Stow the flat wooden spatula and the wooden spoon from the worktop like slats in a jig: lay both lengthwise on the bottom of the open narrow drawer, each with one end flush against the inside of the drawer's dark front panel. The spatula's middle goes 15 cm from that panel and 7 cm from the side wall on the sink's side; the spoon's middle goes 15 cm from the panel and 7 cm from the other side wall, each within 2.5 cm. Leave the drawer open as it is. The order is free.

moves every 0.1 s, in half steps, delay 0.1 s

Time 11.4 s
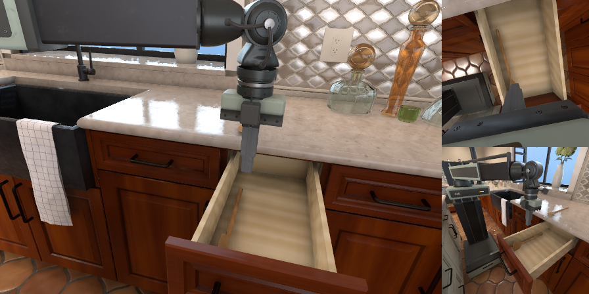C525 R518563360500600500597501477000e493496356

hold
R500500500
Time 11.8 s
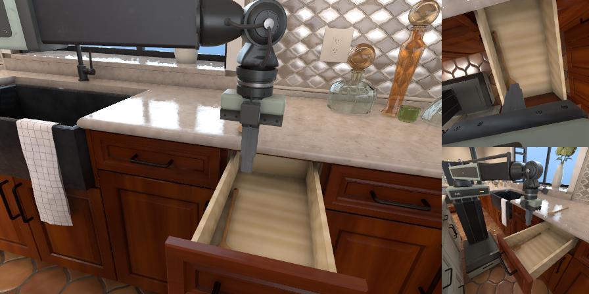C525 R517563360499600500597501477000e493496356

R470498551504496514522
R466498554504496514500
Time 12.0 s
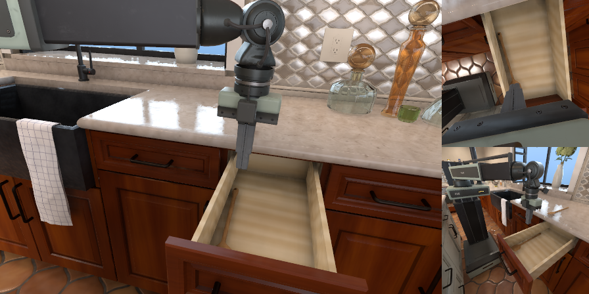C525 R514563365495600502597505478015e493496359

R473498541502496511500
R486498521
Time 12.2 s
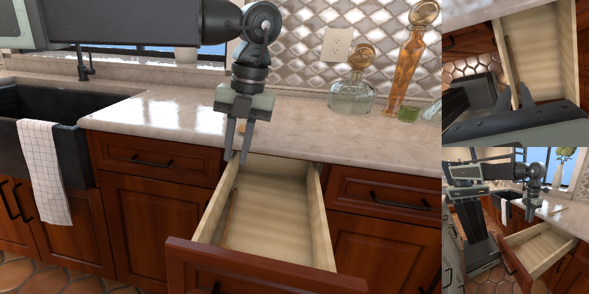C525 R511563371491600502597510480022e493496363

hold
hold
